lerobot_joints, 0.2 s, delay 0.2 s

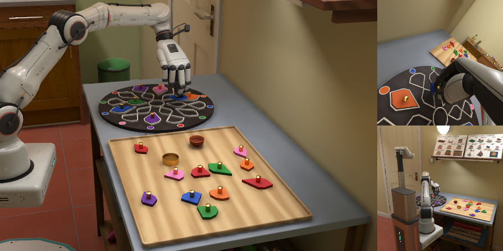R joints -44 45 55 -73 117 75, 626 366 84, 1 0 -100, 37 -93 0, 3, tips 21 53 176, 34 79 178, 9 76 177, -14 61 80, -31 59 73. Torso joints 359. Base. Camera 508 -1400 789, 8 90 -43, 100 -8 2
{"j1.pos": -44.3, "j2.pos": 44.6, "j3.pos": 54.8, "j4.pos": -73.5, "j5.pos": 116.8, "j6.pos": 75.2, "grip.pos": 2, "thumb_x.pos": 20.9, "thumb_y.pos": 53.1, "thumb_z.pos": 176.4, "index_x.pos": 33.9, "index_y.pos": 79.3, "index_z.pos": 177.8, "middle_x.pos": 8.7, "middle_y.pos": 76.2, "middle_z.pos": 177.5, "ring_x.pos": -14.0, "ring_y.pos": 60.6, "ring_z.pos": 79.7, "little_x.pos": -31.1, "little_y.pos": 59.1, "little_z.pos": 72.6, "t1.pos": 359.5, "forward.pos": 0.0, "left.pos": 0.0, "turn_left.pos": 0.0}

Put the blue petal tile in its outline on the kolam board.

{"j1.pos": -44.9, "j2.pos": 53.6, "j3.pos": 42.2, "j4.pos": -78.5, "j5.pos": 130.0, "j6.pos": 73.1, "grip.pos": 0, "thumb_x.pos": 20.4, "thumb_y.pos": 59.8, "thumb_z.pos": 174.5, "index_x.pos": 33.3, "index_y.pos": 76.8, "index_z.pos": 177.3, "middle_x.pos": 8.3, "middle_y.pos": 71.6, "middle_z.pos": 175.2, "ring_x.pos": -14.2, "ring_y.pos": 60.9, "ring_z.pos": 79.2, "little_x.pos": -30.3, "little_y.pos": 58.5, "little_z.pos": 73.1, "t1.pos": 359.6, "forward.pos": 0.0, "left.pos": -0.1, "turn_left.pos": 0.0}
